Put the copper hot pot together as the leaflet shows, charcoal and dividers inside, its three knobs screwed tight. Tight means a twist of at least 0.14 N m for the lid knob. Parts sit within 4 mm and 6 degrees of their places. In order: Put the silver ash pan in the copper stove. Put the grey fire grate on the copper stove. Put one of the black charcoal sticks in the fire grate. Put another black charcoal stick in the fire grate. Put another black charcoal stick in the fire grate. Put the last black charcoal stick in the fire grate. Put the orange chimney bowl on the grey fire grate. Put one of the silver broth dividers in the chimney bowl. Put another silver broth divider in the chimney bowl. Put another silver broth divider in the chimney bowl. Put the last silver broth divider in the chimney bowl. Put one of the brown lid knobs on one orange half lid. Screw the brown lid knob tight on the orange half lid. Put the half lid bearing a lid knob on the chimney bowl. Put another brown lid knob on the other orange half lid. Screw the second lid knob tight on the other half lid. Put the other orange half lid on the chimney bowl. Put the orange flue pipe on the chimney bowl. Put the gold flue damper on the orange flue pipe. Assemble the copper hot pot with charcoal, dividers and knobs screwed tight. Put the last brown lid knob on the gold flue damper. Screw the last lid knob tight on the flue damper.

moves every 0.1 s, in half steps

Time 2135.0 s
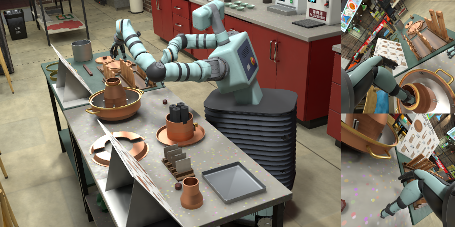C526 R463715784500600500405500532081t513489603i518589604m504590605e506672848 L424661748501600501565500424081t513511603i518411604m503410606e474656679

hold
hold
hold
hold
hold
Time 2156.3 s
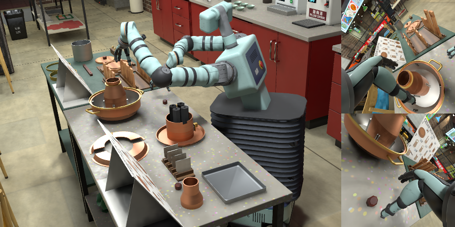C526 R470714769500600500406500533081t513489603i518589604m504590605e513673835 L430661734500600501564500423081t513511603i518411604m503410606e478656666

hold
hold
hold
hold
hold
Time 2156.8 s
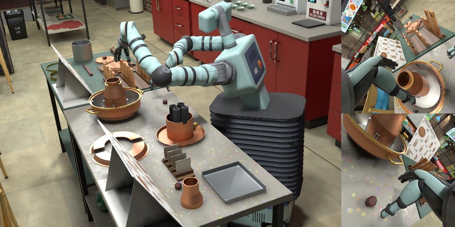C526 R470714769500600500405500533081t513489603i518589604m504590605e512672834 L430660734500600501564500423081t513511603i518411604m503410606e479656665

hold
hold
hold
hold
hold
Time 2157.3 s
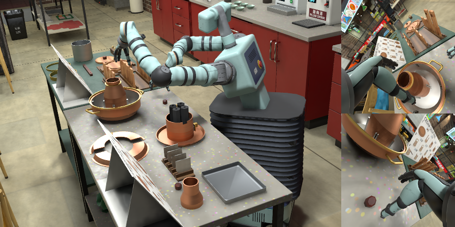C526 R470715770500600500406500533081t513489603i518589604m504590605e512672834 L430661734501600501564500423081t513511603i518411604m503410606e479656665

B502497500
B511489501
B521479503
B526474503
B524476502
